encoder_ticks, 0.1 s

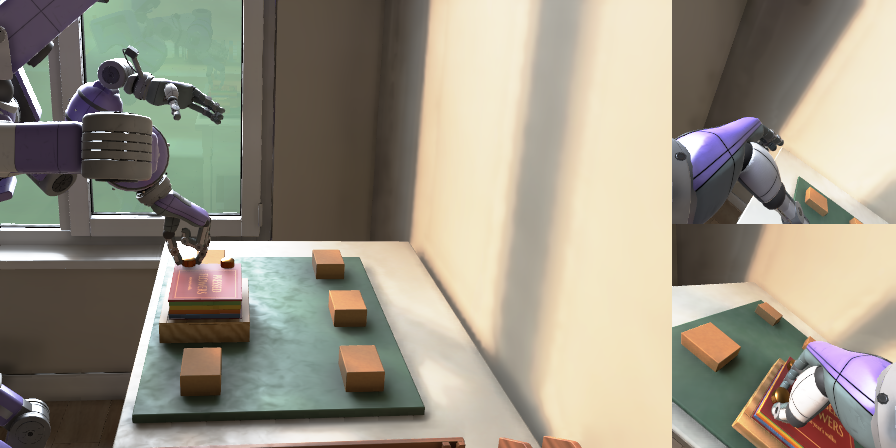R joints 135 48 -115 140 -131 80 -76, 429 -124 107, -1 0 -100, 100 -8 -1, 9, tips 15 30 124, 15 64 125, 7 44 65, -10 41 57. L joints 49 45 23 127 68 -79 73, 504 267 309, 39 -80 -45, -90 -44 0, 96, tips 15 12 123, 21 -106 124, 4 -106 125, -13 -107 122. Torso joints 376. Base. Camera 262 -1482 625, 30 90 -31, 95 -30 5
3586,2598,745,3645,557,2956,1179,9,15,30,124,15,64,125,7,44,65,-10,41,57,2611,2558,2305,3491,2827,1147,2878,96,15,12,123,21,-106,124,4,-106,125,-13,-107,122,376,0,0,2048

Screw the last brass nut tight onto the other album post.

3568,2465,771,3587,675,3149,1497,0,16,39,121,16,54,122,7,44,63,-10,41,56,2606,2556,2306,3491,2826,1149,2875,96,15,12,123,21,-106,124,4,-106,125,-13,-107,122,378,0,0,2048
